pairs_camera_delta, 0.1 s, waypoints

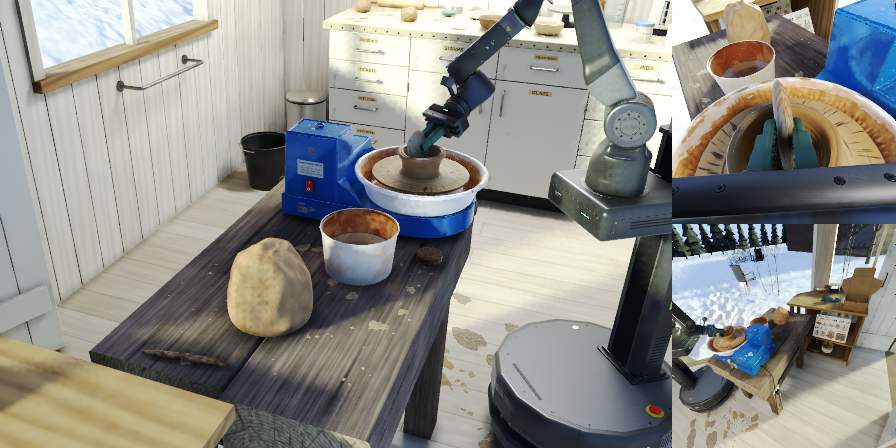R 214 -201 1661, -69 67 -28, -63 -36 68, 14. Base. Camera 801, 1 -88 -47

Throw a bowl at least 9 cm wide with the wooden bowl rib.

position x=-4 y=+2 z=+0 rotation rx=+0.5 ry=-0.1 rz=+0.7 grip=-14 | base forward=+0 left=+0 turn_left=+0.0
